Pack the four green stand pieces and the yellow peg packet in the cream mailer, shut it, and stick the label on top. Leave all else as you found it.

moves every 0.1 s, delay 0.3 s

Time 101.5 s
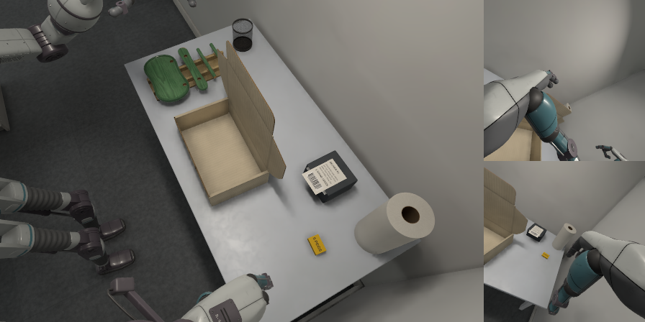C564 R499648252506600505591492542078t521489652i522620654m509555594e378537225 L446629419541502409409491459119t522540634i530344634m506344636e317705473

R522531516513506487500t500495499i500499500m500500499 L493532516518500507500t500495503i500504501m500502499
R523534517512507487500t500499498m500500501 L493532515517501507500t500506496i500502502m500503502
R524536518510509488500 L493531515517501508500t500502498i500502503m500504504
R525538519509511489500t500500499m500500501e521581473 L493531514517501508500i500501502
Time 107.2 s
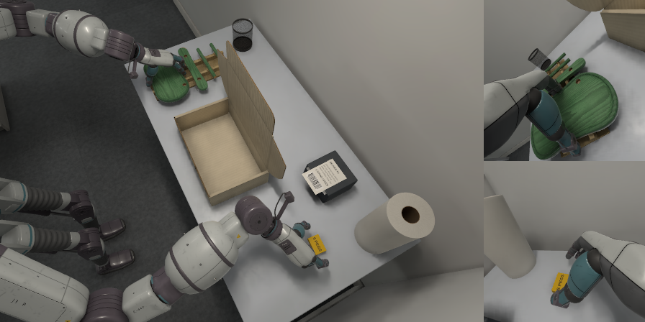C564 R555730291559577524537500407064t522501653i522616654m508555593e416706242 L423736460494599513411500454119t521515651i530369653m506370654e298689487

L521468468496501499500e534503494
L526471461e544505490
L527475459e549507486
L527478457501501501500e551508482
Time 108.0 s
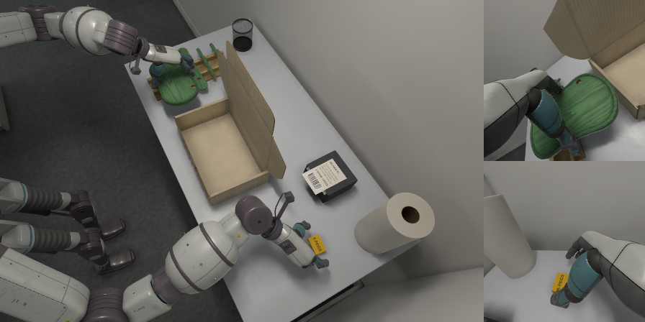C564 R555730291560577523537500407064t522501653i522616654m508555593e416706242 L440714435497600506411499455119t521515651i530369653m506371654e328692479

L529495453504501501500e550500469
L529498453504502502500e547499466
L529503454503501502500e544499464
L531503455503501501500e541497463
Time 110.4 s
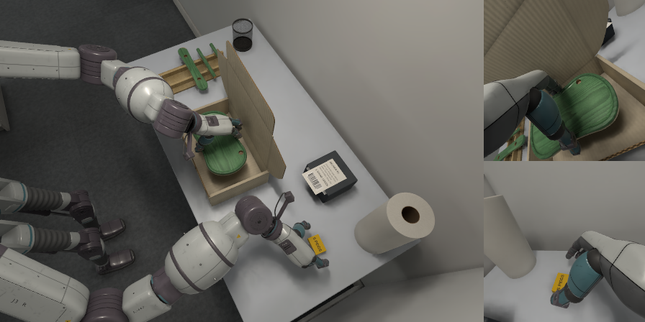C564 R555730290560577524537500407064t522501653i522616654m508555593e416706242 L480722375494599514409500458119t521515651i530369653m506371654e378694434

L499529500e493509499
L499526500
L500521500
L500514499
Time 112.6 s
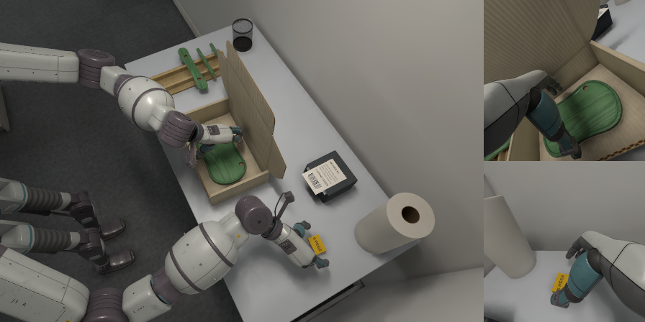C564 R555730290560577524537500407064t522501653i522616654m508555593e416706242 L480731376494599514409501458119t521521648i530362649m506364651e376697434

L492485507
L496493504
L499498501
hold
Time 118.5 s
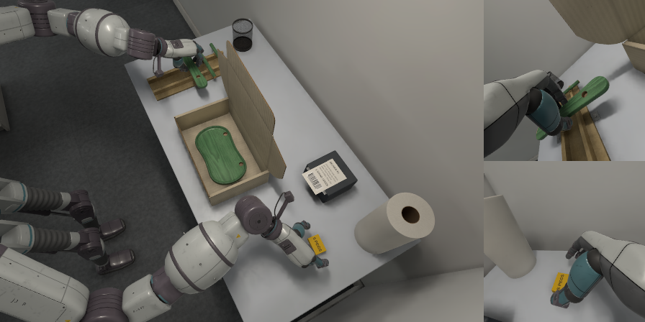C564 R555730291560577524537500407064t522501653i522616654m509555593e416706242 L452721459508596527414520453029t521468653i529420654m506418653e324687483

L512483449502501500500e539504478
L513488448503501501500e541504474
L515492448503501501500e543504471
L518495448503501502500e543503468
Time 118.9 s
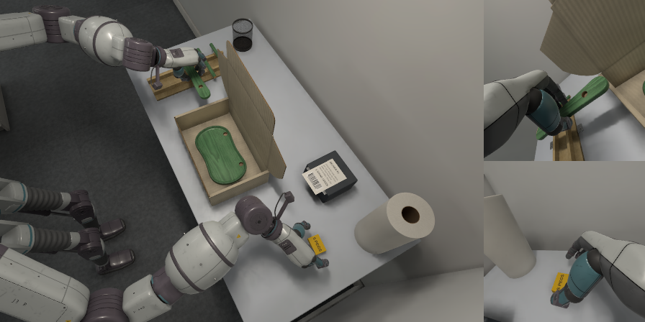C564 R555730291560577524537500407064t522501653i522616654m508555593e416706242 L457712437510595528414522454029t521468653i529420654m506418653e339690475

L521500449503501502500e543502465
L524502451504501502500e542500463
L526505452504501503500e540499461
L528506453503501502500e538498459
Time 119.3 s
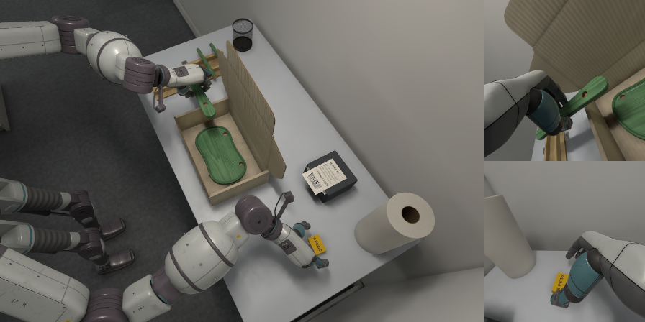C564 R555730290560577523537500407064t522501653i522616654m508555593e416706242 L464709415508594532413522456029t521468653i529420654m506418653e358691461

L529506455502501502500e535497459
L528509457502501502500e531498460
L526509463500501501500e524498465
L521510470498501501500
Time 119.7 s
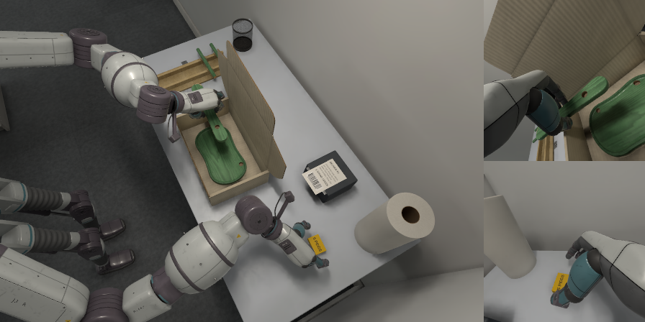C564 R555730290560577523537500407064t522501653i522616654m508555593e416706242 L476711394505593537412521458029t521468653i529420654m506418653e375690443

L513509482496501500500
L506509492495501500500
L502505499
hold
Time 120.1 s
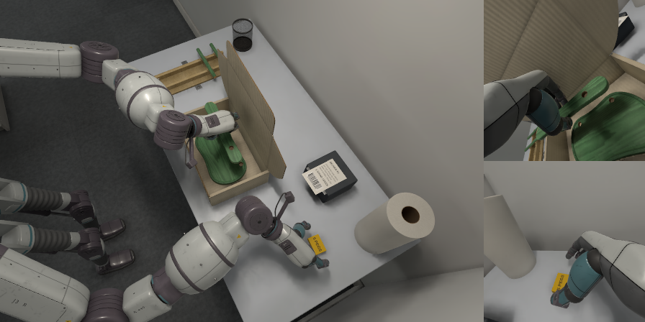C564 R555730290560577524537500407064t522501653i522616654m508555593e416706242 L486716379502593537411518459029t521468653i529420654m506418653e383690430

hold
hold
L501506500499500499500
L501513501
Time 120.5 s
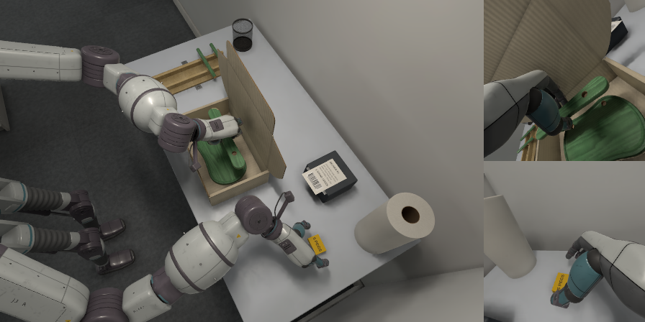C564 R555730291560577524537500407064t522501653i522616654m508555593e416706242 L487717378503594533410517459029t521468653i529420654m506418653e382691430

L501522502499500499500
L501528502499500499500e492510500
L501531501e493510500
L500529500e493510498
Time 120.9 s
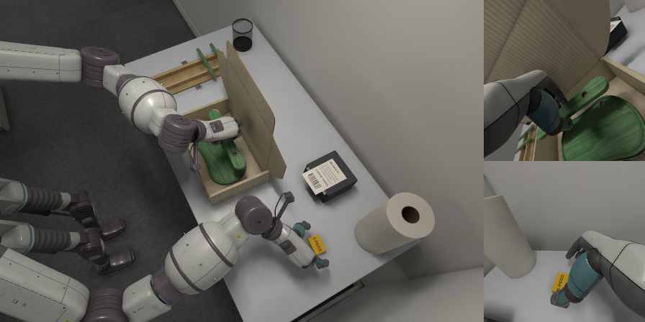C564 R555730290559577524537500407064t522501653i522616654m508555593e416706242 L487721378503594533411517459029t521468653i529420654m506418653e381694430

L499525500e494510498
L500516500e496506499
L500510500
L500505500
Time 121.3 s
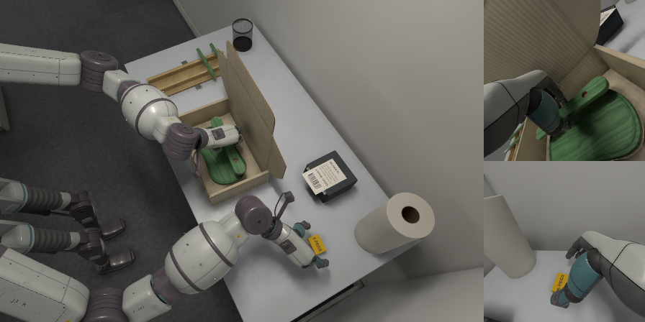C564 R555730290559577524537500407064t522501653i522616654m508555593e416706242 L487735378504595532411517459029t521468653i529420654m506418653e378698429

L500502500
hold
hold
hold
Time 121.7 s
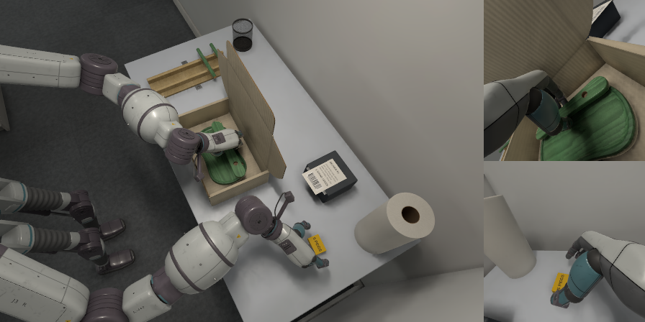C564 R555730290560577524537500407064t522501653i522616654m508555593e416706242 L488738378504595532411518459029t521468653i529420654m506418653e377699429

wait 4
Lt503477493m500507498
Lt502489498i500508498m500503499
L500501500t500501500i500500501m501500500
Li500499500m500499500
L500500500t500501500
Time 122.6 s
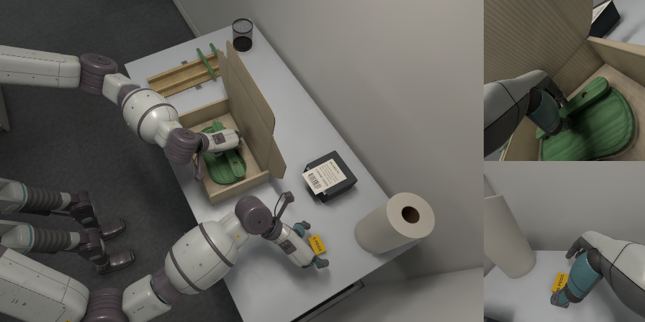C564 R555730290560577524537500407064t522501653i522616654m509555593e416706242 L488738378504595532411517459029t520468653i529420654m505418654e377699429

L500498501t500501500i500500499m500499500
L499494501500500498500t500501500i500499500m500499500
L498485501502501494500t500505500i500494500m500495500
L495478503504501491500t501506500i500491500m500494500
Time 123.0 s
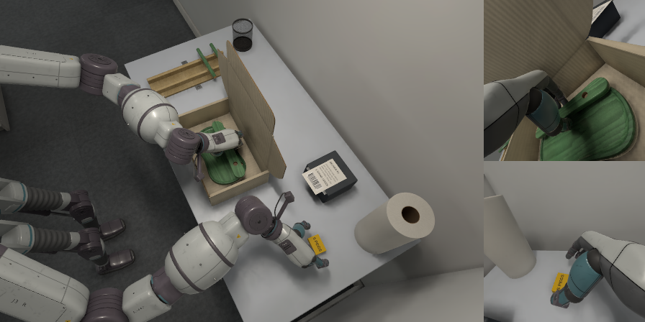C564 R555730290560577524537500407064t522501653i522616654m509555593e416706242 L488738378504595532411517459033t520470653i529418655m506416654e377699429

L489472511504501489500t501504500e491495522
L484469521503501489500e485494531
L479469531501500492500e480494537
L475471537500500494500e476494539
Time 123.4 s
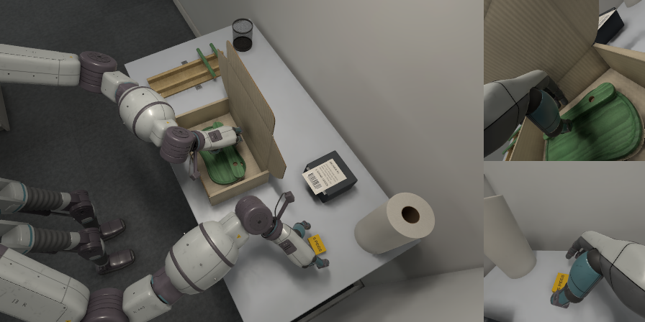C564 R555730290560577524537500407064t522501653i522616654m508555593e416706242 L486730379514593535412528461043t521475653i529411655m506411654e375698435

L474473541500500496500e472493540
L474475543499500497500e470491539
L475479544499499497500e467491539
L476484546500499496500e464491538
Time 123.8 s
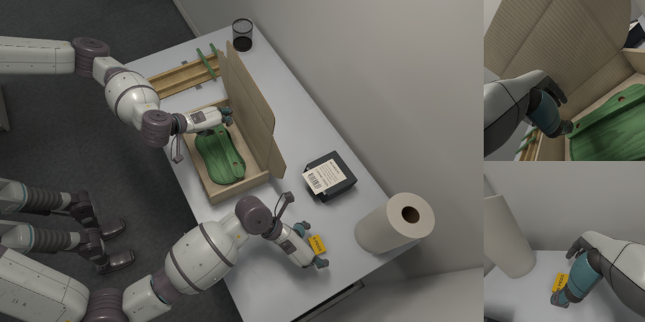C564 R555730291559577524537500407064t522501653i522616654m508555593e416706242 L477717393526590536416539462046t521475653i529409655m506410654e364696452

L478488549501500496500e461491537
L480492551501500495500e457491535
L483499552501499495500e455492531
L487505552501499494500e455492528
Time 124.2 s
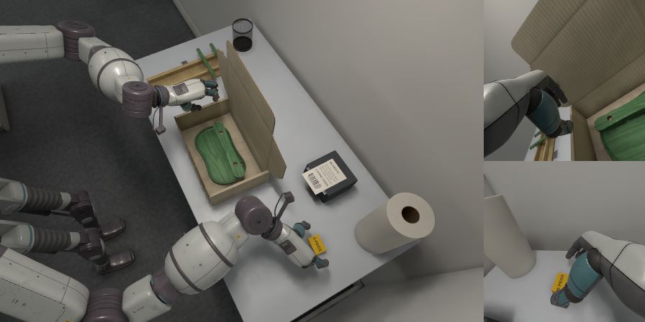C564 R555730290560577524537500407064t522501653i522616654m508555593e416706242 L467708413531588536419544461046t521475653i529409655m506410654e348692469

L491512552501500494500e456494524
L494518552502500494500e458496519
L497520551502500493500e461496515
L497523550502500493500e464497512
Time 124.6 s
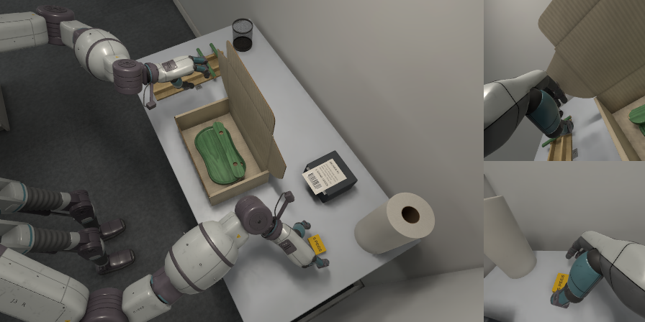C564 R555730290560577524537500407064t522501653i522616654m508555593e416706242 L460708436538585537423551462046t521475653i529409655m506410654e329688481

L497525548502501493500e468499509
L497523546502501493500e472499507
L497520540502500494500e477499505
L497515533501500495500
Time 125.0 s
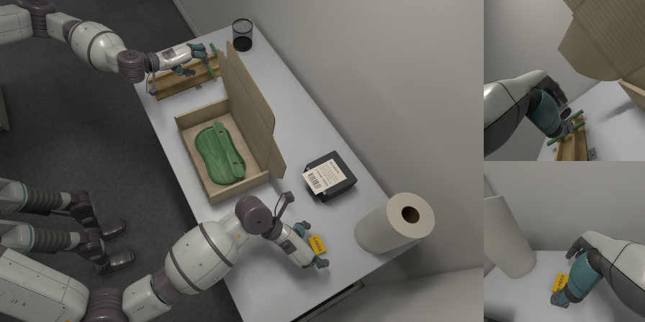C564 R555730290559577524537500407064t522501653i522616654m509555593e416706242 L459717458546579540428560464046t521475653i529409655m506410654e313687486

L497510522501500497500
L498506513501500498500
hold
L500501501
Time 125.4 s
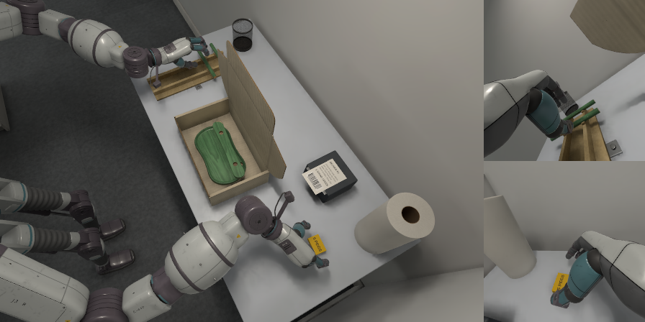C564 R555730291560577524537500407064t522501653i522616654m508555593e416706242 L458725474552575541433566465046t521475653i529409655m506410654e305687488

hold
hold
L502504501t500497500i500503500m500503500
L504510503t500495500i500505500m500504500
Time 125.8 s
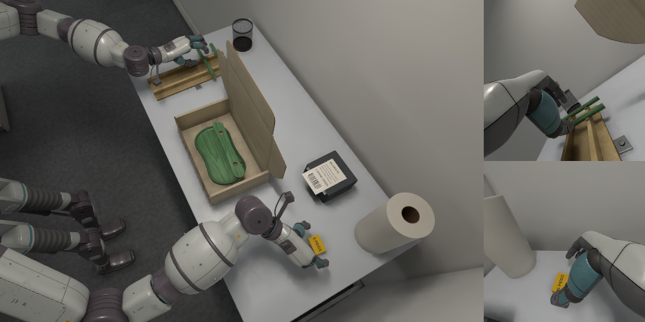C564 R555730290560577524537500407064t522501653i522616654m509555593e416706242 L458726476553574541434567466046t521475653i529409655m506410654e305687488

L506517505m500504500
L507521506t500496500i500505500m500504500
L507520505i500505500m500504500e506506496
L506516504t500497500i500505500m500504500
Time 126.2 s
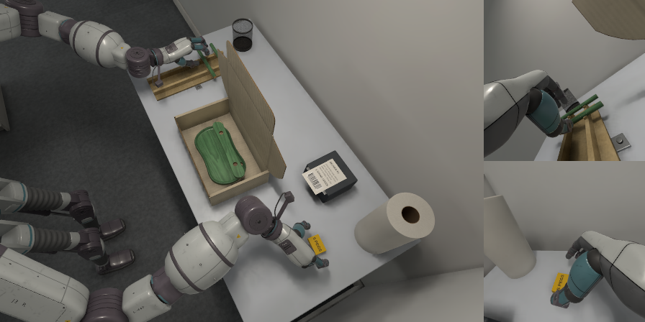C564 R555730290560577524537500407064t522501653i522616654m509555593e416706242 L459730478553574542434567466038t521471653i529413655m506413654e306689487

L503509503i500505500m500504500
L501505501t500497500i500505500m500504500
Lt500497500i500505500m500504500
Lt500497500i501505500m500504500
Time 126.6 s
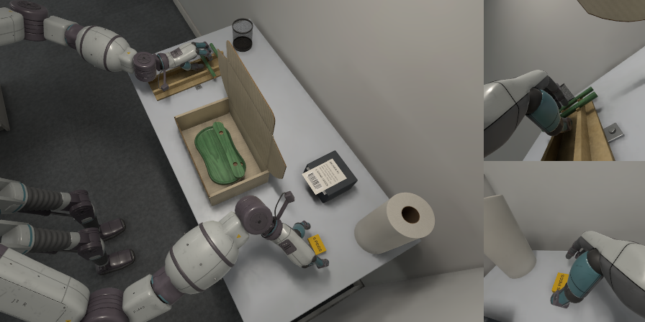C564 R555730291560577524537500407064t522501653i522616654m508555593e416706242 L462736480553574541434567466030t521469653i529418655m506417654e308691485

Lt500497500i501505500m500504500
Lt500496500i500505500m500504500
Li500505500m500504500
Lt500496501i500506500m500504501
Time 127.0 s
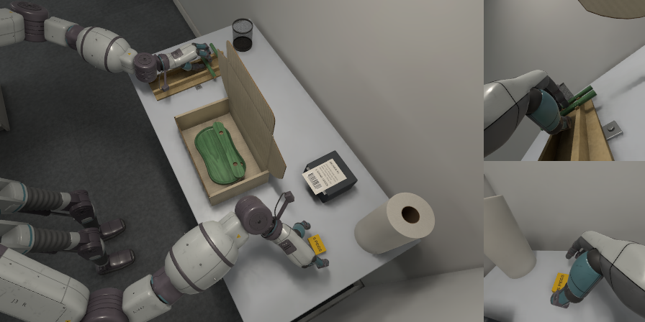C564 R555730290560577524537500407064t522501653i522616654m508555593e416706242 L462737480553574542434567466021t521465653i530425655m506423654e308692485

Lt500496500i500500499m500504500
Lt500495500i500500499m500505500
L500500500t500499500m500503500
L500496500499500500500t500494499i500508499m500502499
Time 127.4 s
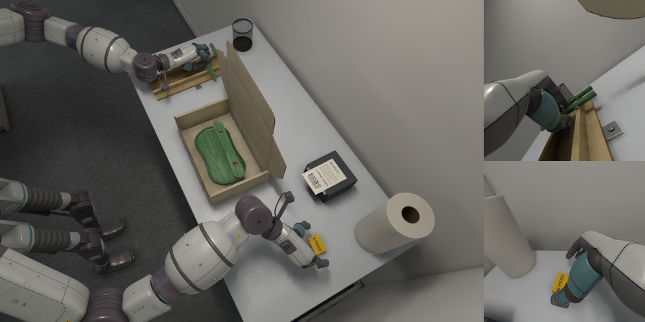C564 R555730290560577524537500407064t522501653i522616654m508555593e416706242 L462737480553574542434567466013t522461654i530428655m506428655e308692485

L500491498498500501500t501488496i499512497m500504497
L500481492496500502500t502482494i499513496m500505497
L500473484494500504500
L499470472493500506500t502482495i500512496m501505498e510485506
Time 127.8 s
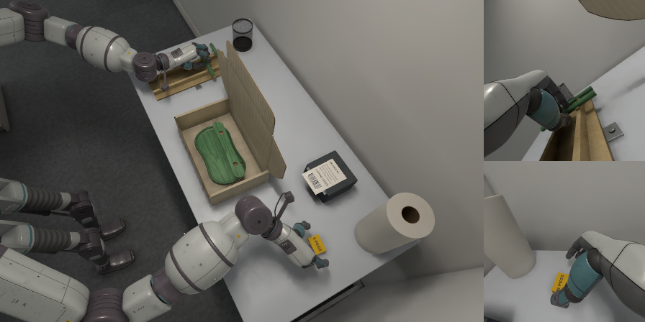C564 R555730291560577524537500407064t522501653i522616654m508555593e416706242 L462735479553575540434566465011t521460654i530430655m506429654e308691485

L499472461493500507500e516487504
L500476455494500507500e521494499
L501480452495500507500e524500495
L502482451496500506500e528502491
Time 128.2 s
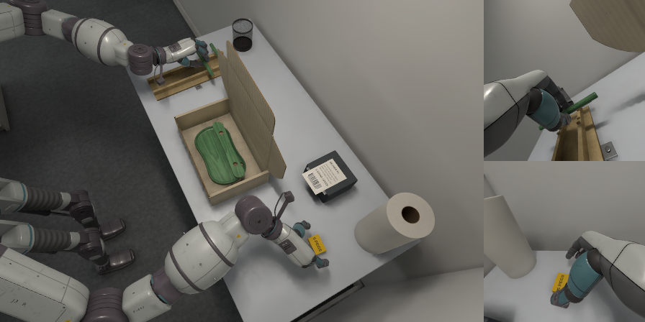C564 R555730290560577524537500407064t522501653i522616654m509555593e416706242 L461723467547582533429557459010t521459653i530430655m506429654e312686487

L504483450496500506500e532503489
L506485449497500506500e536505486
L507486449497501506500e538505483
L510487450496501506500e540505480
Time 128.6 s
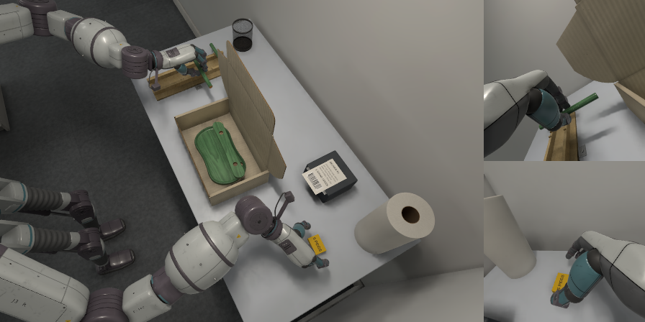C564 R555730290560577524537500407064t522501653i522616654m509555593e416706242 L461716446540588527424548455009t521459653i530431655m506429654e323686484

L512488450496500506500e542504476
L514492450497500506500e543504473
L516492450497501505500e542503471
L515496450496501506500e540504469
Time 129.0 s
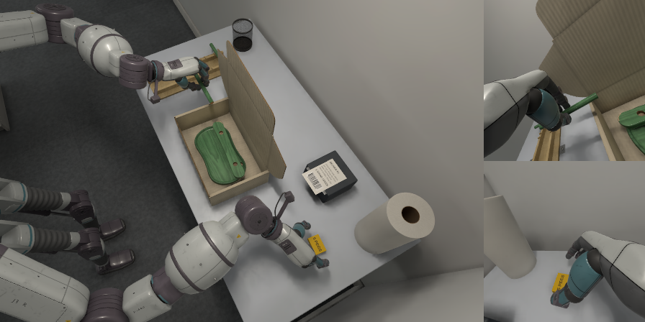C564 R555730290560577523537500407064t522501653i522616654m508555593e416706242 L464711426533592522421540454009t521459653i530431655m506429654e336688478

L515497451495501506500e539503467
L513502452495501507500e535504467
L509511454495501508500e528506468
L501521463494502509500e515510476
